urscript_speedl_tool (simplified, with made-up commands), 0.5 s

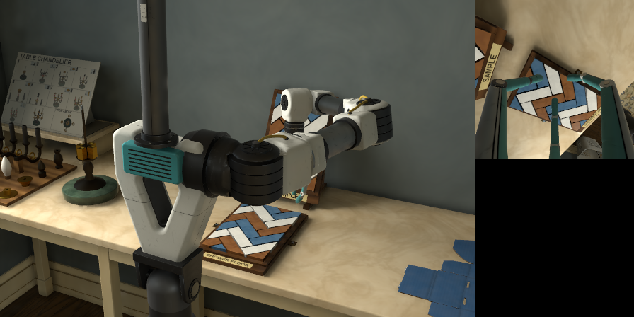R 161 803 1642, -3 100 -9, -41 -9 -91, 60, tips 0 -36 199, 32 18 199, -31 18 199. Base. Camera 916, 0 38 92, 100 0 0

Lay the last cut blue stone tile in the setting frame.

speedl(in_tool([0.086, 0.075, 0.002, 0.15, 0.00, -0.01]), a=5)
rq_move(167)
set_thumb([0.000, 0.000, 0.000])
set_index([0.000, 0.000, 0.000])
set_middle([0.000, 0.000, 0.000])
set_base([0.000, 0.000, 0.000])
